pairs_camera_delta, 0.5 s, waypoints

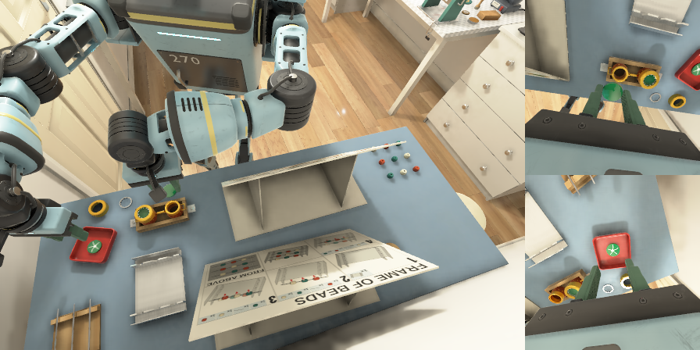R -450 142 569, -3 50 87, -100 0 -3, 45. L -237 34 610, -3 48 88, -97 18 -13, 34. Base. Camera 691, 4 -49 -87

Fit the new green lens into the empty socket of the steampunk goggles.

R: position x=+0 y=+0 z=+0 | L: position x=-22 y=+41 z=+46 rotation rx=-0.8 ry=-0.5 rz=+0.2 grip=-2 | base forward=+0 left=+0 turn_left=+0.0
